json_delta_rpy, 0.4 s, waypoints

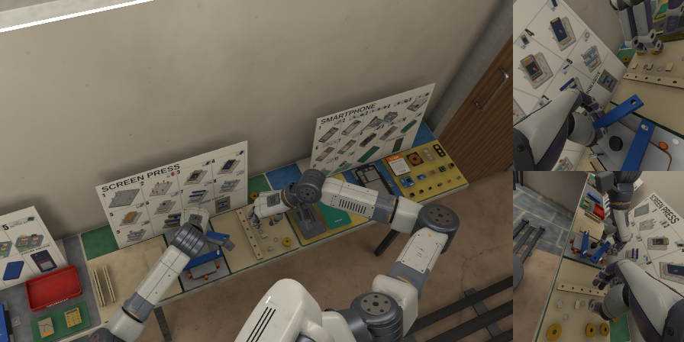R 478 -199 119, 0 0 -100, 35 94 0, 26, tips 15 27 124, 24 67 125, 6 67 125, -10 40 66, -22 39 60. L 535 -15 88, 6 5 -100, -85 52 -3, 17, tips 15 -30 124, 24 -62 125, 6 -62 125, -11 -43 56, -22 -42 51. Base. Camera -12 158 1404, 44 -27 -86, -40 -91 8

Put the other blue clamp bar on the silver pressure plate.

{"right": {"thumb": {"thumb_x": 0.1, "thumb_y": -0.2, "thumb_z": 0.0}, "middle": {"middle_x": 0.0, "middle_y": -0.1, "middle_z": 0.0}, "little": {"little_x": 0.2, "little_y": 0.0, "little_z": 0.1}}, "left": {"position": {"x": 4.6, "y": 31.0, "z": 4.1}, "rotation": {"roll": -0.1, "pitch": 0.4, "yaw": 23.3}, "grip": 0.02, "thumb": {"thumb_x": 2.0, "thumb_y": -20.0, "thumb_z": -6.0}, "index": {"index_x": -1.2, "index_y": 9.9, "index_z": -3.0}, "middle": {"middle_x": -0.8, "middle_y": 8.7, "middle_z": -2.7}, "ring": {"ring_x": -0.2, "ring_y": -0.2, "ring_z": -0.3}, "little": {"little_x": 0.4, "little_y": 0.0, "little_z": 0.0}}, "base": {"forward": 0.0, "left": -0.1, "turn_left": 0.0}}
